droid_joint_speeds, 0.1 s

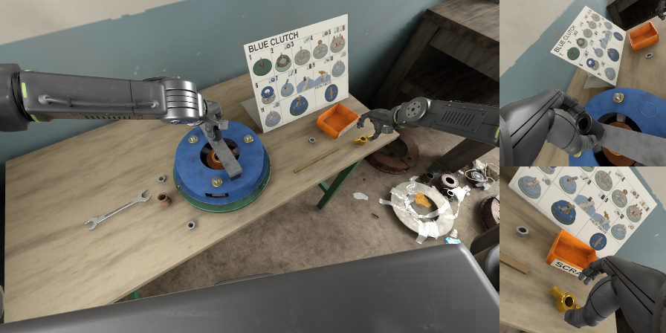R joints 79 67 -116 68 120 -19 -28, 548 -492 881, 1 -1 -100, 99 16 0, 50, tips 13 8 104, 20 70 106, 6 71 105, -8 34 55, -17 33 50. L joints 98 28 -113 109 53 -55 76, 522 19 1013, 0 0 -100, -93 37 0, 25, tips 13 -20 104, 20 -58 106, 5 -56 105, -8 -35 48, -18 -35 43. Torso joints 802. Base. Camera 122 -13 1457, 52 -8 -85, -16 -99 0

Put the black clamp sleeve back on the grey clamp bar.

[-0.03, -0.01, 0.02, -0.02, 0.02, 0.00, -0.03, 0.37, 0.000, 0.000, 0.000, 0.000, 0.000, 0.000, 0.000, 0.000, 0.000, 0.000, 0.000, 0.000, 0.000, 0.000, 0.000, -0.07, -0.06, -0.10, -0.05, -0.14, 0.06, 0.12, 0.88, 0.000, 0.000, 0.000, 0.000, 0.000, 0.000, 0.000, 0.000, 0.000, 0.000, 0.000, 0.000, 0.000, 0.000, 0.000, 0.005, 0.000, 0.000, 0.00]
